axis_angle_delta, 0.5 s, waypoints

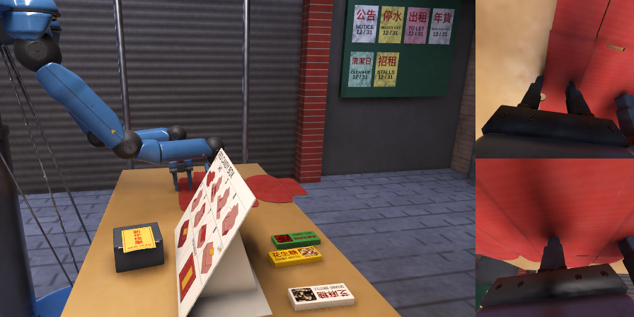R 673 -90 21, 27 45 -85, -95 27 -16, 0. L 532 -40 15, 8 -2 -100, 96 -26 8, 46. Base. Camera 139 -1361 502, 42 87 -26, 90 -44 1

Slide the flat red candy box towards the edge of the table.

right position: -0.4 0.2 -1.6; rotation: -0.27 0.88 0.39 1.5
left position: 0.9 -0.3 1.3; rotation: -0.27 -0.96 0.00 2.9; gripper: 4.4
base: -0.1 0.0 0.0
